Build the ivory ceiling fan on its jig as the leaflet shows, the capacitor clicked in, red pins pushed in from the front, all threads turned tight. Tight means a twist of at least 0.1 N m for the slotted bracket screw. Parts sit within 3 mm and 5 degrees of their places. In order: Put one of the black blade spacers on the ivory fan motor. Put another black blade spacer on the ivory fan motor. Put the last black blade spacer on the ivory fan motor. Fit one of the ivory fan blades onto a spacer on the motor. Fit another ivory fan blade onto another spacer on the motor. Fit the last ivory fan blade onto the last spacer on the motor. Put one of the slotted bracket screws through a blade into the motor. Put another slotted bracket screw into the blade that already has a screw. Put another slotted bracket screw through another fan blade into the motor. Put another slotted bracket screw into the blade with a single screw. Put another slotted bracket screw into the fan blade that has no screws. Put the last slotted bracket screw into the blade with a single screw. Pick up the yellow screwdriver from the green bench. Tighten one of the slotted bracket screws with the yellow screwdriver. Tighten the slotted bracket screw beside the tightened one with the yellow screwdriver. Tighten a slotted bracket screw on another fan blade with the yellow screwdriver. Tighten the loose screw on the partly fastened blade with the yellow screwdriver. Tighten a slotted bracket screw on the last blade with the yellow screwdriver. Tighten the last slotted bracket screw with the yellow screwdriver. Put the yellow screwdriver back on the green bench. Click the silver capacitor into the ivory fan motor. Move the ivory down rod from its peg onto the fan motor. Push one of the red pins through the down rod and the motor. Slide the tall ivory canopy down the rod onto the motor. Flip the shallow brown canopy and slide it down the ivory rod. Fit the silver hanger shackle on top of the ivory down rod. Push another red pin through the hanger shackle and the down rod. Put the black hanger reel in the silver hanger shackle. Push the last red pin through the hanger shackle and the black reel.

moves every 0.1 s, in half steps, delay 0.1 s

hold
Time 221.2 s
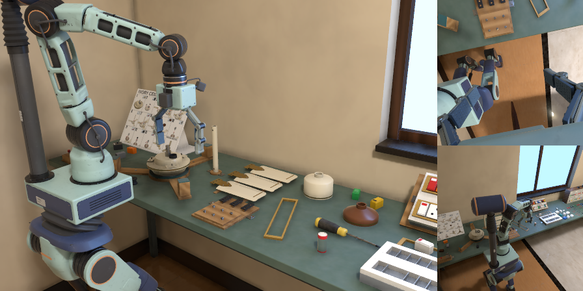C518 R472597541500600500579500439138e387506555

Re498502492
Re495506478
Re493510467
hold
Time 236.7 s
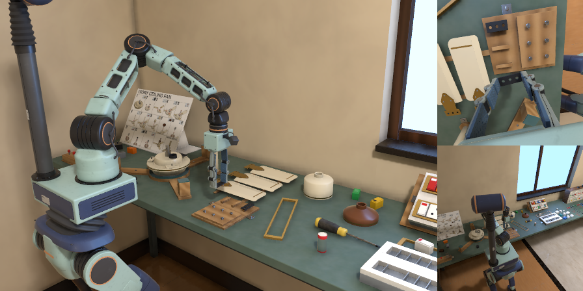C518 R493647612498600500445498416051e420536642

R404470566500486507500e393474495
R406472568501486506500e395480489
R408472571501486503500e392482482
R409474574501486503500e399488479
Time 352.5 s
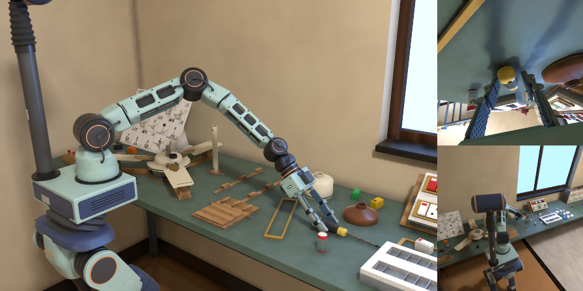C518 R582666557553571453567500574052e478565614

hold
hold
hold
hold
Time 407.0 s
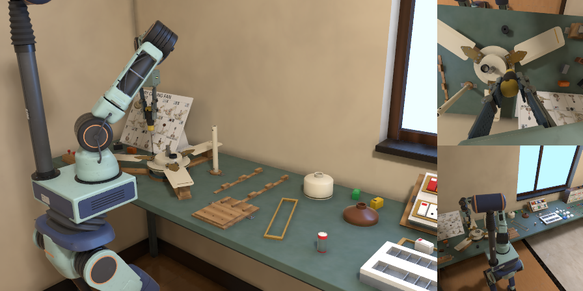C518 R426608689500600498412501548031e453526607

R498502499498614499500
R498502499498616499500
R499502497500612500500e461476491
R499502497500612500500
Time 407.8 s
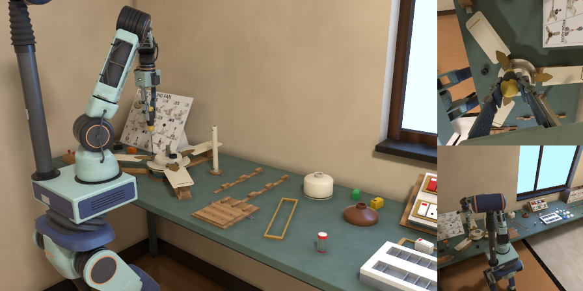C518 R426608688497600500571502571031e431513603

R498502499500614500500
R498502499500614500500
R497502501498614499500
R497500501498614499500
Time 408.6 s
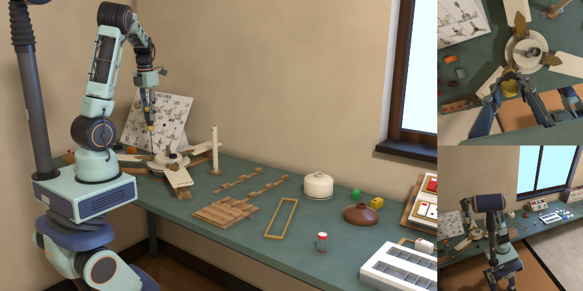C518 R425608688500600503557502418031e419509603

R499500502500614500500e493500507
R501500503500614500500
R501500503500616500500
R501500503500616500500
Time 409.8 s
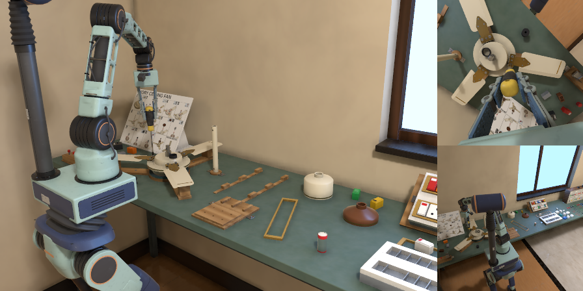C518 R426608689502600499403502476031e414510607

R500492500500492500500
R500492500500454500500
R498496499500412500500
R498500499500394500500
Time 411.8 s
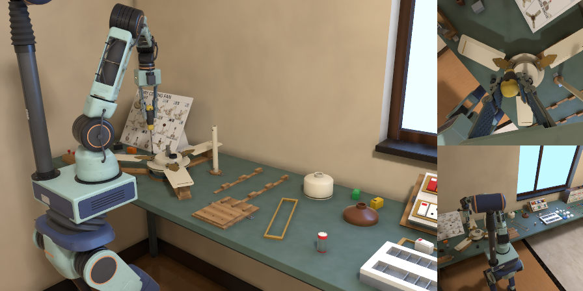C518 R426607688497600501582502558031e431513603

R501500503500388500500
R501500503500388500500e542522508
R501500503500390500500
R499500502500390500500
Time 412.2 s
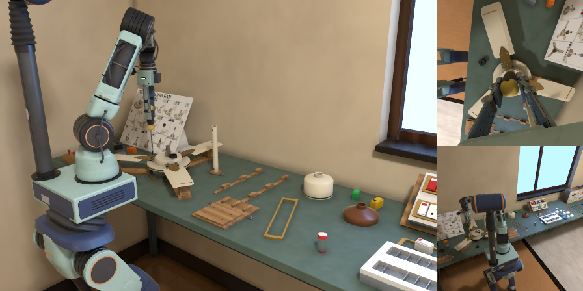C518 R427607689498600499500501600031e441518605

R499500502500390500500
R499500502500388500500e543530507
R497500501500390500500
R497500501500390500500
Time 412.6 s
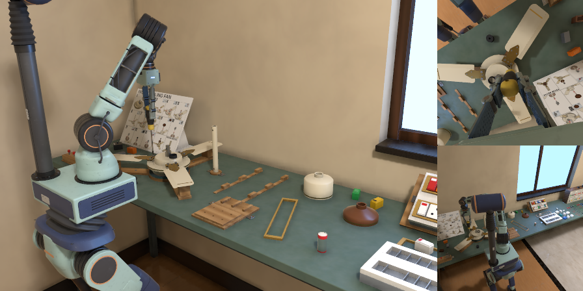C518 R426607689500600498426501567031e450524607

R497500501500388500500
R498500499500388500500
R498500499500398500500e538536508
R498504499500438500500
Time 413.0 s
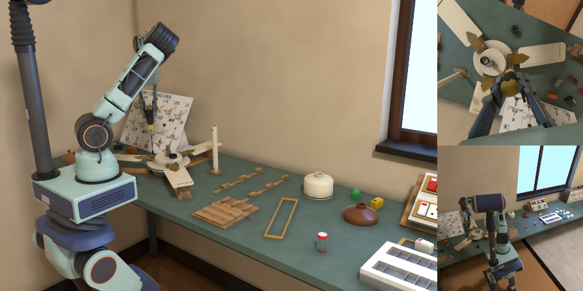C518 R426607689502600498400502499031e456529608

R500510500500478500500
hold
hold
hold
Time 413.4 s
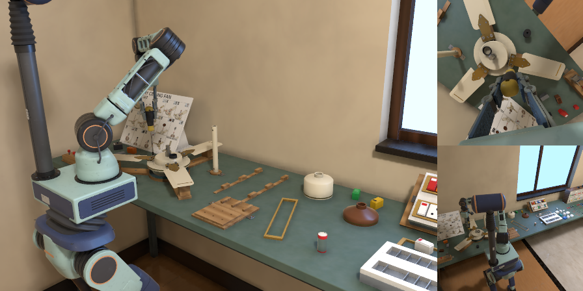C518 R426608689502600499404502471031e459532609

R500500500500548500500
R502500501499596502500
R503502499500612500500
R501502498500612500500
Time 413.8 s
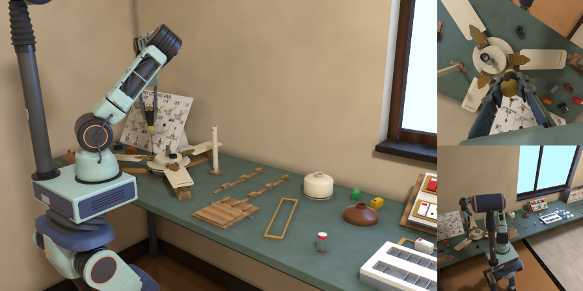C518 R426608689501600498402501518031e453527608

R501502498500612500500
R501502498500614500500e464472493
R501502498500614500500
R501502498500612500500
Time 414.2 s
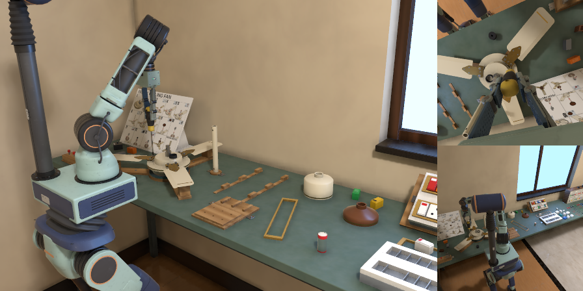C518 R427608689499600498449501586031e445520605

R500502500500614500500
R498502499500614500500
R498502499500614500500
R498502499500614500500
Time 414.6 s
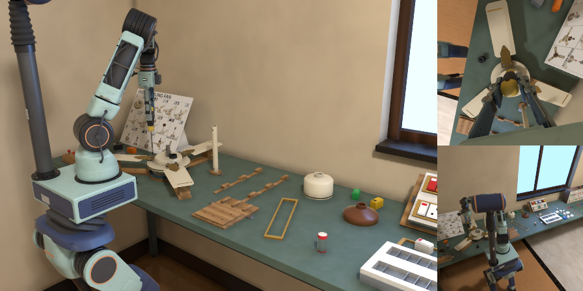C518 R427608688497600500533501595031e435515604

R498500499500614500500
R498500499500614500500e470488495
R498500499500614500500
R500500500500614500500
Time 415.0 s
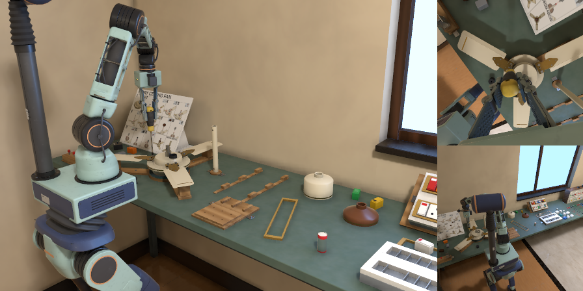C518 R426608688497600502589502546031e430512603

R497500501498612499500
R497502501498612499500
R497502501500612500500
R500500500500612500500
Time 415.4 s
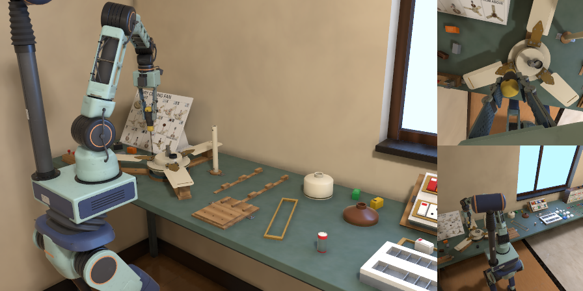C518 R426608688499600503592503462031e423510603

R499500502500614500500
R499500502500614500500
R499500502498614499500
R501500503500614500500
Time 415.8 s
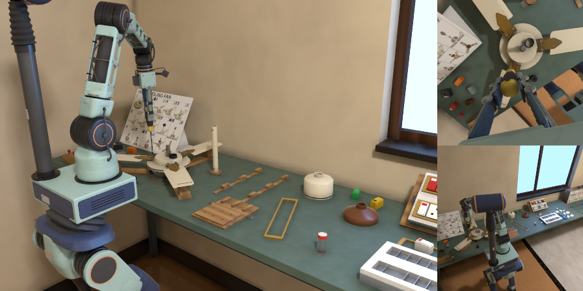C518 R425608688501600503521503402031e417509604

R501500503500614500500
R501500503500614500500e498504511
R501500503500612500500
R503500502500612500500
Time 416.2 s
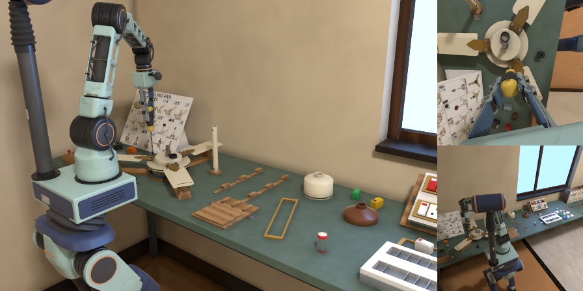C518 R425608689503600501448502415031e416510605

R502500501500614500500
R502500501500606500500
R500500500501566498500
R500500500500522500500
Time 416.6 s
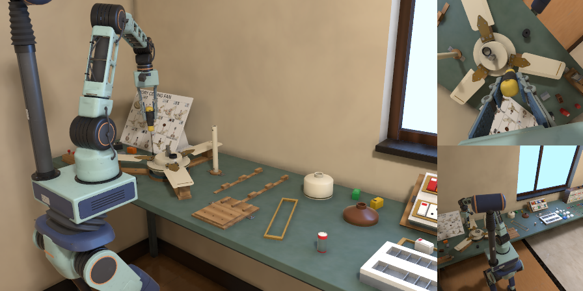C518 R426608689502600499401501488031e414510608

hold
hold
R500496500
R500492500500494500500
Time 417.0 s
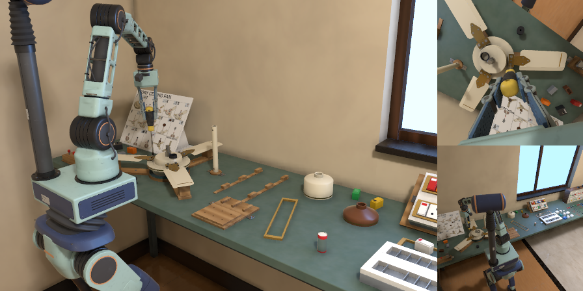C518 R426608689501600499400501492031e414510608

R498492499500454500500
R498496499500412500500
R498500499500392500500
R498500499500388500500
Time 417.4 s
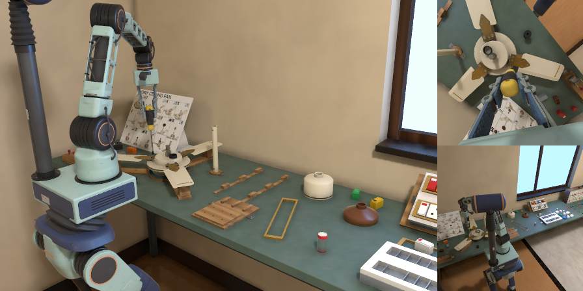C518 R426607689502600499413502450031e415510606

R498498499500390500500
R498498499500390500500
R499500497500390500500e515498488
R499500497500388500500
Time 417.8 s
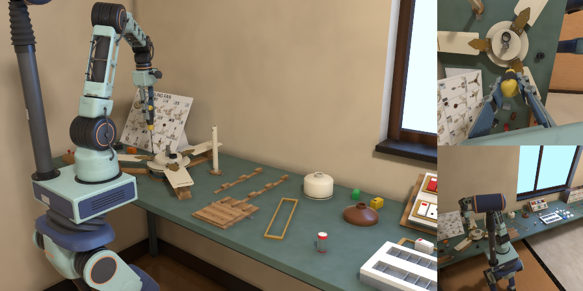C518 R425607689502600501470502405031e416509605

R502500497500390500500
R499500497499388502500
R501500498500388500500
R501500498500390500500
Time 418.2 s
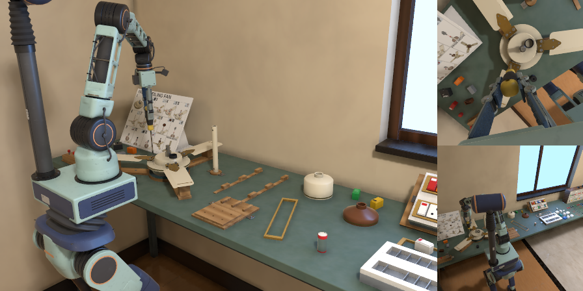C518 R425607688500600503560503420031e420509603

R501500498500390500500
R503500499500390500500e529506500
R503500499500388500500
R503498499500390500500
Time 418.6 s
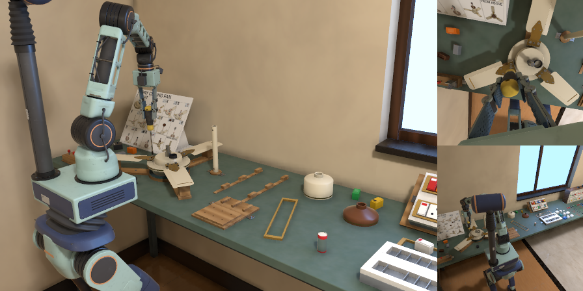C518 R426607688498600503600502492031e425510602

R502498501500390500500
R503500502500390500500
R503502502500388500500e537516505
R502500501501388498500
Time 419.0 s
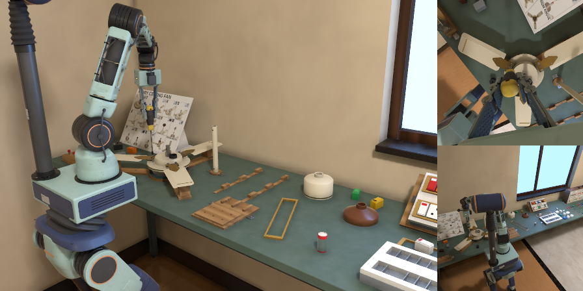C518 R426607688497600501580502561031e430512603

R502498501501390498500
R499498502500390500500e542522508
R501500503500390500500
R501502503500390500500
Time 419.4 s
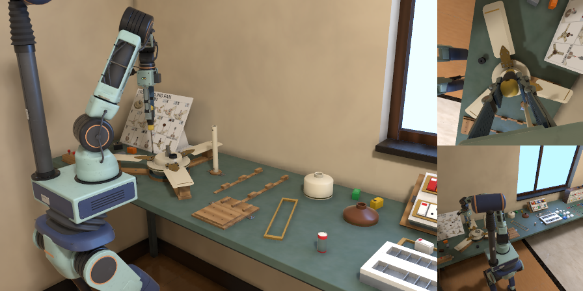C518 R427607689498600499497501600031e441518605

R496500502500388500500
R497500501500390500500
R499500502500388500500
R497500501500388500500e544534510
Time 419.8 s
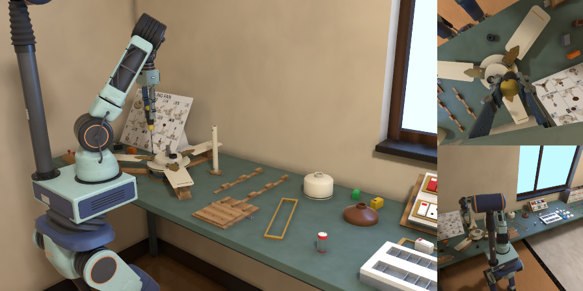C518 R426607689500600498423501564031e449523607

R497500501500390500500
R498502499500398500500
R498504499500438500500
R500508500500478500500
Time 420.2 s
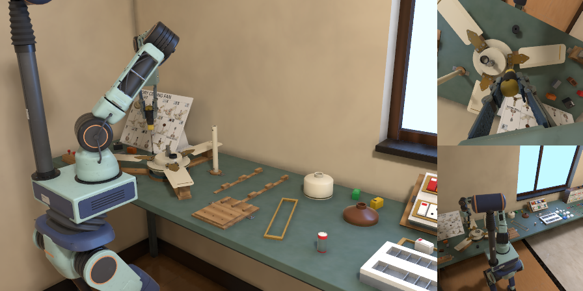C518 R426607689501600499400501498031e455529608

hold
hold
hold
R500500500500548500500
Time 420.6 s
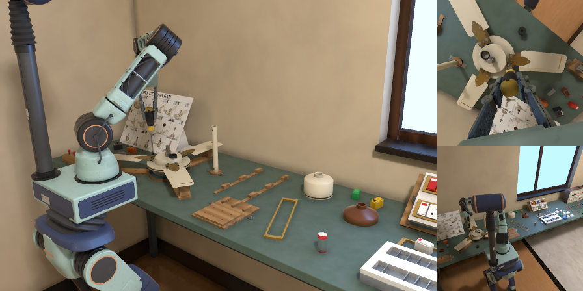C518 R426608689501600499401501488031e457530608

R501502498500594500500
R501502498500608500500
R501502498500610500500e464472493
R501502498500612500500
